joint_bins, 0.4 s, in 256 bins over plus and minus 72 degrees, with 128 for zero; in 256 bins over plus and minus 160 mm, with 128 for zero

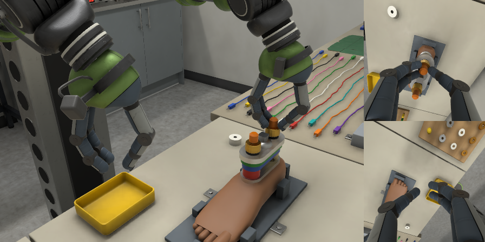R joints 12 3 102 27 -75 136, 529 -270 200, 0 0 -100, -85 -52 0, 17, tips 0 -17 145, 12 16 147, -12 16 147. L joints -22 21 71 -20 -62 -144, 614 38 159, -7 -1 -100, 98 17 -7, 13, tips 0 16 145, 12 -14 145, -12 -15 147. Torso joints 843. Base. Camera 865 -500 464, -60 65 -47, 75 66 -4

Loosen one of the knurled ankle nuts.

128 128 128 128 128 128 34 128 128 128 128 128 128 128 128 128 125 143 105 112 86 208 18 128 124 127 128 129 127 128 131 127 128 128 128 128
